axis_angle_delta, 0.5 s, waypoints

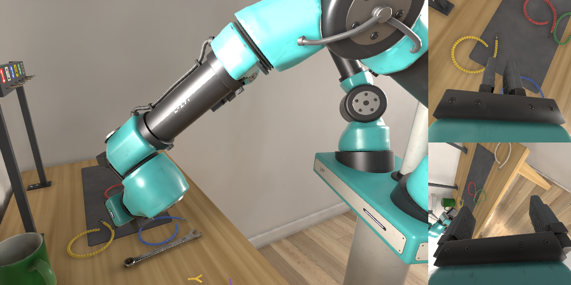R 544 -356 203, 77 19 -60, -24 -79 -56, 94. L 769 163 67, 54 -56 -63, -72 -69 0, 16. Camera 602 651 397, -7 -94 -34, -100 7 -1

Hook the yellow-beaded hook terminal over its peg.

right position: 0.0 0.0 0.0
left position: 3.9 -3.5 -2.9; rotation: 0.14 -0.25 -0.96 0.5
